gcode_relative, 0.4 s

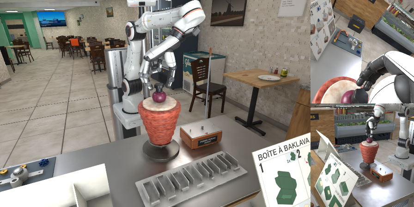R 539 -48 336, 1 -1 -100, -36 -93 0, 51, tips 21 31 177, 34 103 178, 9 103 178, -14 58 89, -30 56 81. Camera 1181 -394 571, -82 41 -40, 46 88 -4

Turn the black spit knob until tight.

G91 G1 X-0.6 Y-1.1 Z1.3 A-0.2 B0.3 C34.7 S50.2
M100 (ring) 0.1 0.1 3.5
M100 (little) -0.4 -0.6 2.5
